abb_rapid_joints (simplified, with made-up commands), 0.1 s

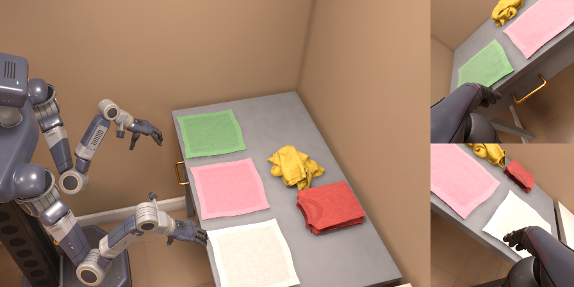R joints 49 42 -31 102 31 -99 -2, 508 -344 884, 0 0 -100, 100 0 0, 96, tips 21 -9 124, 21 108 123, 4 107 125, -13 107 122, -28 104 102. L joints -68 49 64 124 -41 -97 -27, 435 127 889, 0 0 -100, -100 0 0, 96, tips 15 12 123, 21 -106 124, 4 -106 125, -13 -107 122, -28 -104 102. Torso joints 481. Base. Camera 418 -1110 2180, 17 66 -73, 97 -24 0
T_ROB_R: MoveAbsJ [49.0,41.8,-30.9,102.1,31.2,-98.7,-2.1], v10, fine, tool0;
T_ROB_R: g_MoveTo 96.0;
T_ROB_R: Set_thumb [20.8,-9.0,124.2];
T_ROB_R: Set_index [21.2,108.0,123.3];
T_ROB_R: Set_middle [3.9,107.4,125.3];
T_ROB_R: Set_ring [-12.6,106.8,121.6];
T_ROB_R: Set_little [-28.2,104.4,102.2];
T_ROB_L: MoveAbsJ [-68.1,49.2,64.1,123.5,-41.5,-97.4,-26.7], v10, fine, tool0;
T_ROB_L: g_MoveTo 96.0;
T_ROB_L: Set_thumb [15.0,12.0,123.1];
T_ROB_L: Set_index [21.1,-105.7,124.2];
T_ROB_L: Set_middle [4.0,-106.2,125.3];
T_ROB_L: Set_ring [-12.5,-106.9,121.5];
T_ROB_L: Set_little [-28.2,-104.4,102.2];
Set_torso [480.8];
Set_base [0.0,0.0,0.0];

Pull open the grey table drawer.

T_ROB_R: MoveAbsJ [49.0,41.7,-31.0,102.1,31.2,-98.7,-2.1], v10, fine, tool0;
T_ROB_R: g_MoveTo 65.2;
T_ROB_R: Set_thumb [76.0,66.7,97.3];
T_ROB_R: Set_index [25.8,138.1,103.1];
T_ROB_R: Set_middle [3.9,138.9,113.2];
T_ROB_R: Set_ring [-15.6,128.2,111.5];
T_ROB_R: Set_little [-34.2,113.8,94.7];
T_ROB_L: MoveAbsJ [-68.2,49.1,64.2,123.5,-41.4,-97.4,-26.7], v10, fine, tool0;
Set_base [-0.1,0.0,0.0];
